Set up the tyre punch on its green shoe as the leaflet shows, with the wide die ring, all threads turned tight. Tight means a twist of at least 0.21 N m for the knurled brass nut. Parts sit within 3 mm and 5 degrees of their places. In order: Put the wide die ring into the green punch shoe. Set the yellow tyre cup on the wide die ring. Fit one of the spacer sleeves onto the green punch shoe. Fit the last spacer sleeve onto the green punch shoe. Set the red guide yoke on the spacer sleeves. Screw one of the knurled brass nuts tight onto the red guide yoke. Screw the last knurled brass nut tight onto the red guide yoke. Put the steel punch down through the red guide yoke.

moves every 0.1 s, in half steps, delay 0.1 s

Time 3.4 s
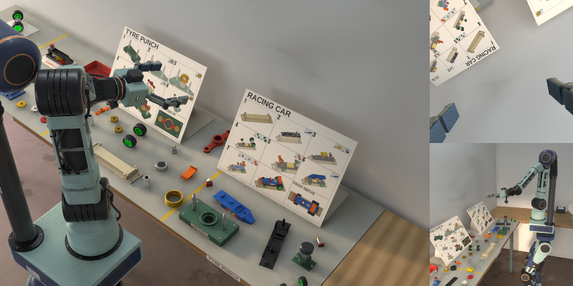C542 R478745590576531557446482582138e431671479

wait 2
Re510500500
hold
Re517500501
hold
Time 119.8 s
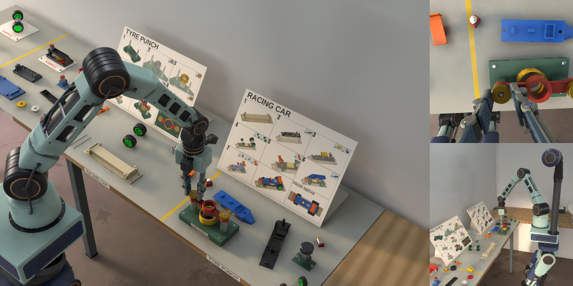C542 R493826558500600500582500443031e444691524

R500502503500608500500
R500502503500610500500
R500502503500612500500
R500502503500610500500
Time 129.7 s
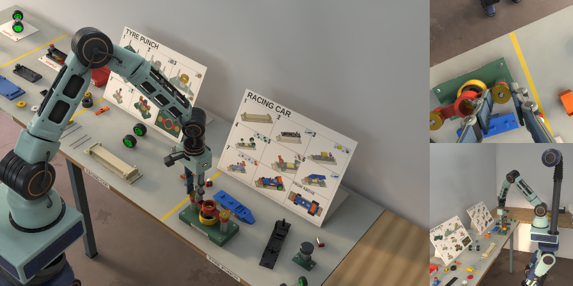C542 R493826558500600500442499581031e430695558

R499502502498564499500
R499502502499526502500
hold
hold
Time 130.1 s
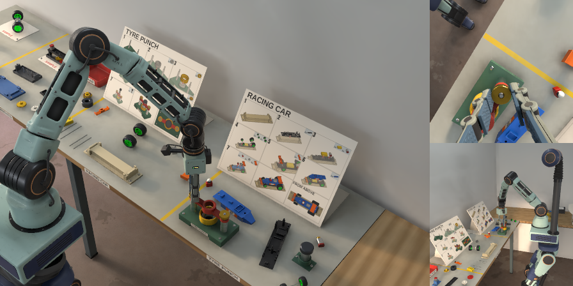C542 R493826558500600500487500599031e427698563

R499500502500500500510
hold
hold
hold
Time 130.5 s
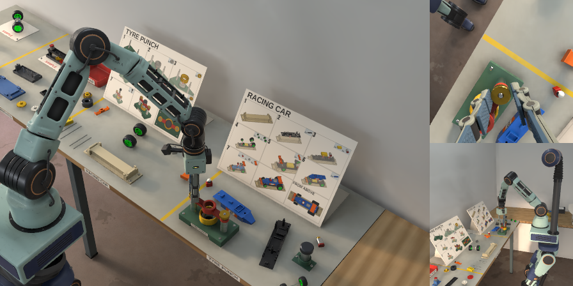C542 R493826558499600500487500599040e427698563

R501498498
R501484498
R504468498501498498500e481490505
R511458493500486497500
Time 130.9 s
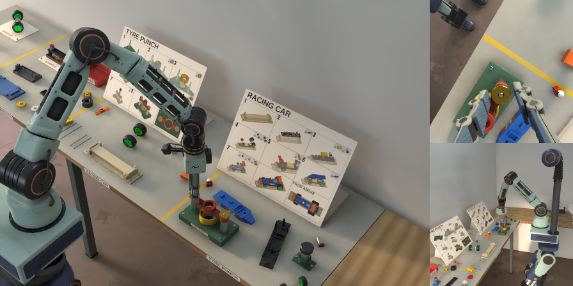C542 R493825558500600500487500599041e427697563

R521458486498472496500
R534458479499458494500
R548454471499448494503
R558458464498438493500
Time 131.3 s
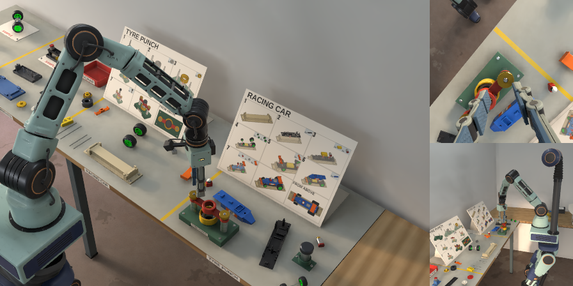C542 R498816555503600500468501595041e425693560

R564466461496430492504
R568476459493428492500
R569484458492428491500
R572494457492428491500
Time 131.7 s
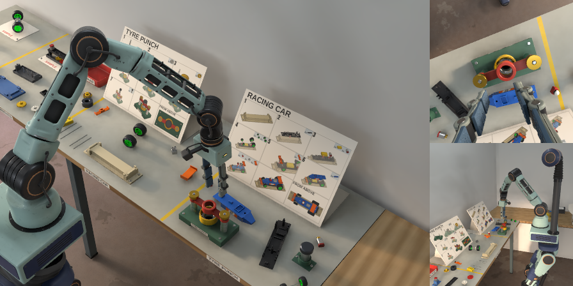C542 R511808547508600500426506567045e431692551

R572498457493428492503
R569500458491428493500
R569502458489428491500
R571504459489430491500
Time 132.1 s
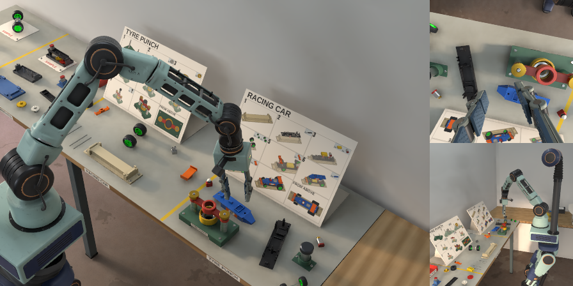C542 R527807538513599499402513518048e441694544

R572506457488430493504
R571508459486428492500
R569510460486428492500
R568512459485428490500
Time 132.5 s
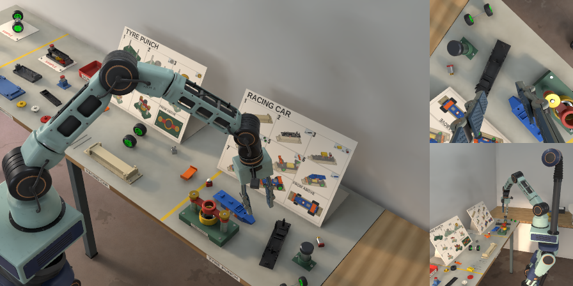C542 R542808529519598499408517464052e451700535

R568516459483428492500
R567520463483430492500
R566526465482430491500
R560532469483434489500
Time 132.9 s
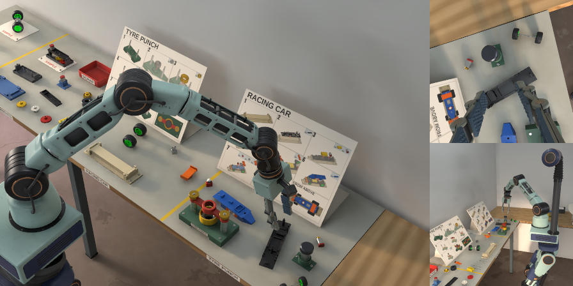C542 R557812520524597499442513420052e460708526

R555536475483438489500
R546538480485448490500
R537534486489458491500
R525528491492472494500
